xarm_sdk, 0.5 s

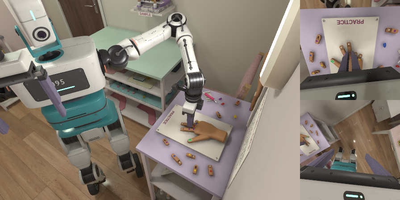R 372 -26 422, 0 0 -100, 0 -100 0, 128. L 275 492 45, 1 0 -100, -69 72 0, 10. Base. Camera 751 183 739, -70 18 -69, 32 94 -9
right.set_servo_cartesian([371.7, -25.5, 422.2, -180.0, 0.0, 0.0])
right.set_gripper_position(850)
left.set_servo_cartesian([275.2, 492.3, 44.6, -179.9, 0.4, -136.0])
left.set_gripper_position(67)
base.move(0.0, 0.0, 0.0)

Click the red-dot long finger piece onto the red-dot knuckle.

right.set_servo_cartesian([371.8, -25.5, 422.1, -180.0, 0.0, 0.0])
left.set_servo_cartesian([274.9, 493.1, 35.2, -179.9, 0.4, -136.0])
left.set_gripper_position(0)
base.move(0.2, -0.1, 0.0)
